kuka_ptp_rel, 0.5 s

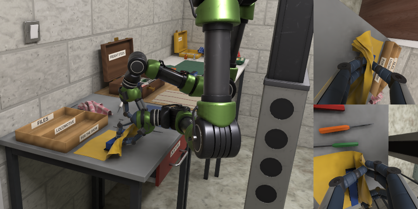R joints -27 0 111 -10 -93 -153, 398 -53 884, -34 0 -94, -94 3 34, 0, tips 0 -5 142, 12 7 144, -12 6 144. L joints -58 -23 106 -87 -72 -84, 402 81 856, 68 17 -71, 69 18 71, 0, tips 0 15 144, 12 2 145, -12 2 145. Torso joints 663. Base. Camera -102 1063 1381, 34 -88 -33, -93 -37 5

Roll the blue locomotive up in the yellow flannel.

L: PTP_REL {A1 -0.01, A2 -0.10, A3 0.24, A4 0.05, A5 -0.02, A6 -0.14}
L: SET_thumb({thumb_x 0.0, thumb_y -3.5, thumb_z -0.8})
L: SET_index({index_x 0.0, index_y 2.5, index_z -0.8})
L: SET_middle({middle_x 0.0, middle_y 3.4, middle_z -1.4})
